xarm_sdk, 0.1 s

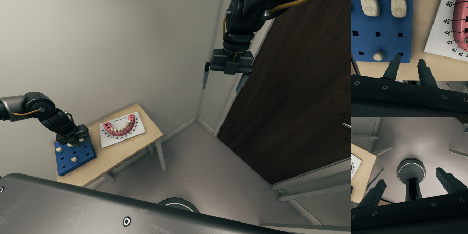R 520 -84 422, 0 0 -100, 0 -100 0, 110. L 344 542 101, 0 0 -100, 58 -81 0, 39. Base. Camera 126 14 700, 63 11 -77, 18 -98 0
right.set_servo_cartesian([520.4, -84.2, 422.0, 180.0, 0.1, 0.0])
right.set_gripper_position(850)
left.set_servo_cartesian([344.4, 542.3, 101.3, -180.0, 0.2, 35.6])
left.set_gripper_position(301)
base.move(0.0, 0.0, 0.0)

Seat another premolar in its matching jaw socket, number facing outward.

right.set_servo_cartesian([520.5, -84.4, 422.0, 180.0, 0.0, 0.0])
left.set_servo_cartesian([295.1, 575.4, 94.1, -179.7, 0.6, 43.1])
base.move(-0.2, 0.0, 0.0)
